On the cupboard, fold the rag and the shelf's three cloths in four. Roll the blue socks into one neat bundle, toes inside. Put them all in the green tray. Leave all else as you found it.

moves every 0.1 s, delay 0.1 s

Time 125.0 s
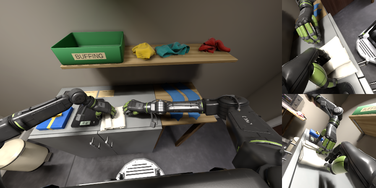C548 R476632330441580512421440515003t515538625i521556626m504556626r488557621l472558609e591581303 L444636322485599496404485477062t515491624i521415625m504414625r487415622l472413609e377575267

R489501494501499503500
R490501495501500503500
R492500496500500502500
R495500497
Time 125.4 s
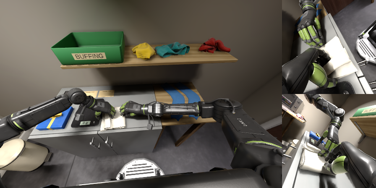C548 R471632328438577512424437514003t515538625i521556626m504556626r488557621l472558609e588586303 L444636322485599496404485477062t515491624i521415625m504414625r487415622l472413609e377575267

R498499498500500501500
R500499499
hold
hold
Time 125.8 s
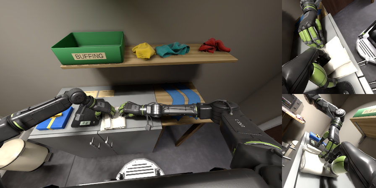C548 R470633327437577511425436514003t515538625i521556626m504556626r488557621l472558609e587587302 L444636322485599496404485477062t515491624i521415625m504414625r487415622l472413609e377575267

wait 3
R501501499
R501502499
R501502499
R500501499
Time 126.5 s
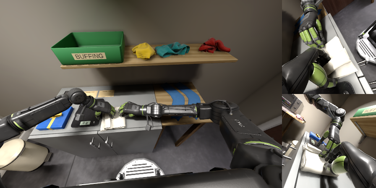C548 R470633327437577511425436514003t515538625i521556626m504556626r488557621l472558609e587588302 L444636322485599496404485477062t515491624i521415625m504414625r487415622l472413609e377575267

R500502499
R501502499
R501502499
R501501499
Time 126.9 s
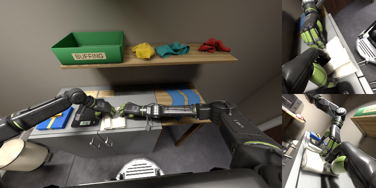C548 R470635327437577511425436514003t515538625i521556626m504556626r488557621l472558609e587588302 L444636322485599496404485477062t515491624i521415625m504414625r487415622l472413609e377575267

R501501499
R501501499
R500502499
R500502499
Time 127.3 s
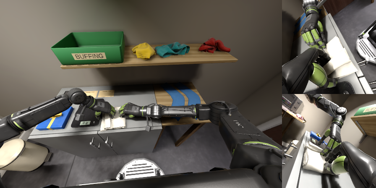C548 R470636327437577511425436514003t515538625i521556626m504556626r488557621l472558609e587589302 L444636322485599496404485477062t515491624i521415625m504414625r487415622l472413609e377575267

R501501499
R501501499
R501502500
R501502499
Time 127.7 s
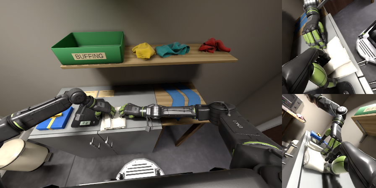C548 R469637327437577511425436514002t515538625i521556626m504556626r488557621l472558609e586589302 L444636322485599496404485477062t515491624i521415625m504414625r487415622l472413609e377575267

R501502499
R501502499
R501502499t499498500
R501502499
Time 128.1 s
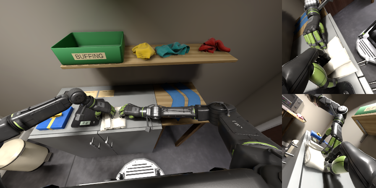C548 R470638327437577511425436514001t515540624i521556626m504556626r488557621l472558609e586590302 L444636322485599496404485477062t515491624i521415625m504414625r487415622l472413609e377575267

R501499499t499496500
hold
Rt500495501
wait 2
Rt500496502
hold
Rt500496502
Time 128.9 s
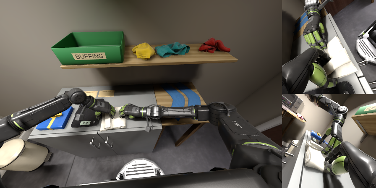C548 R470638327437577511425436514002t515539624i521556626m504556626r488557621l472558609e586590302 L444636322485599496404485477062t515491624i521415625m504414625r487415622l472413609e377575267

R502500500t500495501
R505500501
R508500501
R509499501
R510500501
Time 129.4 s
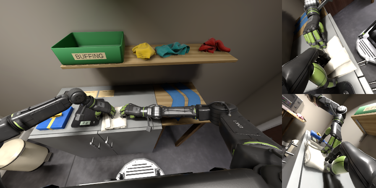C548 R471638328437577512425436514002t516539624i521556626m504556626r488557621l472558609e587589302 L444636322485599496404485477062t515491624i521415625m504414625r487415622l472413609e377575267

R512500502
R513500502t499495502
R513500502
R513500502
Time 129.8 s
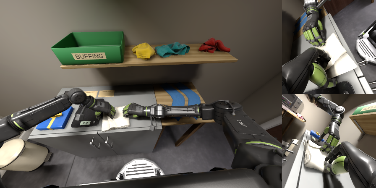C548 R475638329437577512425436514002t516538624i521556626m504556626r488557621l472558609e590586301 L444636322485599496404485477062t515491624i521415625m504414625r487415622l472413609e377575267

R513500502t498494501
R512500501
R511500501t498493501
R509500501
